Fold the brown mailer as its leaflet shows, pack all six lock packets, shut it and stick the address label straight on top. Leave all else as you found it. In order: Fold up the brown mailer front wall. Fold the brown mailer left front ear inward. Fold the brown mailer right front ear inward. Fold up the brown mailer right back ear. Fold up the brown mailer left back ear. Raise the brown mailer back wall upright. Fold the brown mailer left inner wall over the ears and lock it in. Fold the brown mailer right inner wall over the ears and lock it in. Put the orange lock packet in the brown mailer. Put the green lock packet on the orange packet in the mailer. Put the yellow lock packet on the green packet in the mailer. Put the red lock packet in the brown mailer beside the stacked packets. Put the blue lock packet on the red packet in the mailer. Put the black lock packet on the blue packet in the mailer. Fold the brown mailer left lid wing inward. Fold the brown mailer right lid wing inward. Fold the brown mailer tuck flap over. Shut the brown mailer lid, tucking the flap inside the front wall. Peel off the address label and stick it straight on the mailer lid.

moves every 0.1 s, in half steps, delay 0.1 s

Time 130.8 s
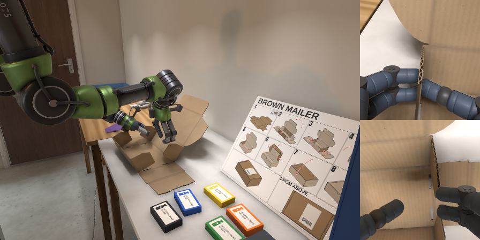C519 R488589444506600504553500415035t500473629i512525631m488526630e428530369 L465601492568559543554501416000t500506627i512492630m488492629e348532446

hold
R506498497
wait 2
R499500499
hold
R499514499t500504500i500495500m500495500
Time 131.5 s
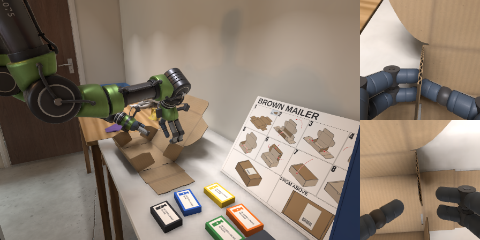C519 R492588442507600504553500415035t500473629i512525631m488526630e431530370 L465601492568560543554501416000t500506627i512492630m488492629e348532446

R497540500
R499562501500502500500t500504500i500495500m500495500
R501572501t500504500i500495500m500495500
R501564501t500504500i500495500m500495500
R501550501t500504500i500495500m500495500
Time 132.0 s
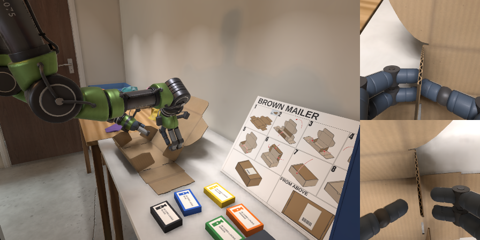C519 R492597442506600504553500415023t500479629i512519631m488520630e432530371 L465601492568560543554501416000t500506627i512492630m488492629e348532446

R501532501t500504500i500495500m500495500
Rt500504501i500495500m500495501
Rt500504501i500495500m500495501
Rt500505500i500495500m500495500
Rt500505500i500495500m500494500
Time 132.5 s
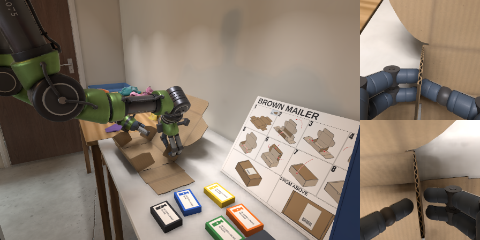C519 R493602442507600504552500415010t500485630i512512631m488512631e433529372 L465601492568560543554501416000t500506627i512492630m488492629e348532446

Rt500505500i500495500m500494500
Rt500505500i500495500m500495500
Rt500505500i500495500m500496500
Rt500503498i500498498m500497498
Rt500509493i500493495m500493495
Rt500514487i500489491m500488491
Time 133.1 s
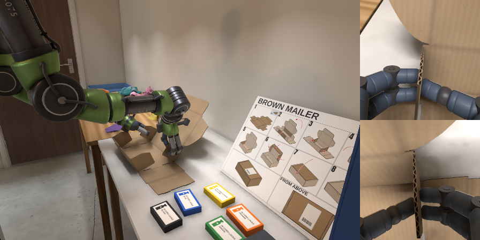C519 R493602442507600504552500415000t500490630i512507631m488507631e433529372 L465601492568560543554501416000t500506627i512492630m488492629e348532446

Rt500515487i500488491m500487491
Rt500515489i500487493
R499496499i500488493
hold
hold
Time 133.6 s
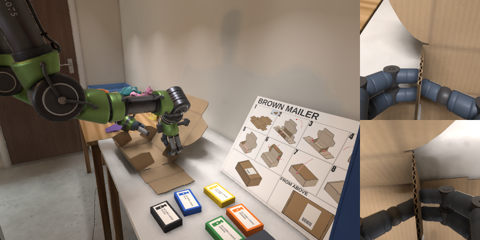C519 R493602442507600504552500415000t500492628i512506630m488506630e433529372 L465601492568560543554501416000t500506627i512492630m488492629e348532446

hold
R500500500 L496514493t500489493i500510495m500509495
R500502500 L496512493t500496498i500504499m500503499
R500504500 L496510493t500501500i500499500m500499500
R499504501 L496506496t500502500i500498500m500498500
R499504501 L497500497t500503500i500497500m500497500
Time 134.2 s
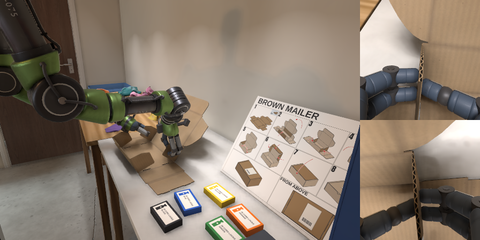C519 R493602442507600504553500415000t500492628i512506630m488506630e433529372 L465602491567560543553501415000t500508628i512491631m488491630e348532446

R496506499 Lt500504500i500496500m500496500
Lt500514501i500488500m500488500
L493492496t500520501i500482500m500482500
L466470480t500526510i500475509m500475510
L433444468500504500500t500522516i500477516m500476517
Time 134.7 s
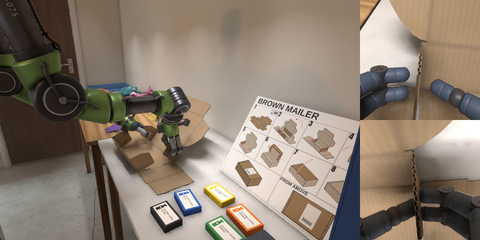C519 R493602442507600504553500415000t500492628i512506630m488506630e433529372 L464601491568560543553500415030t500524629i512477631m488477630e348532446

L405428485508522500500
R494506497501500499500 L393428517518542501500i500493507
R493508496506500494500 L398448562527564501500t500504503i500498502
R492508494508500489500 L410472596534578503500
R487510493514500480500 L421494627538590504500
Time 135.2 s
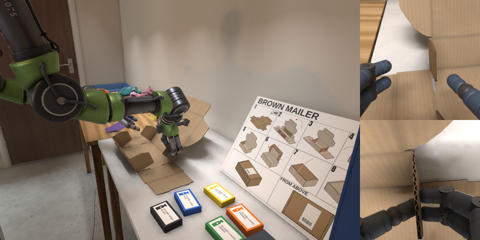C519 R493602442508600505553500415000t500492628i512506630m488506629e433529371 L447589492576557532533509406070t500544645i512457646m488456647e338530436

R483512489518500470500 L425512649541600504500
R479518487525500460500 L431524666542606506500
R475522486530500450500 L437532674541610507500
R473524484534500446500 L451526643533592507500
R473528484537500443500t500514491i500487492m500487494 L468512592520560506500
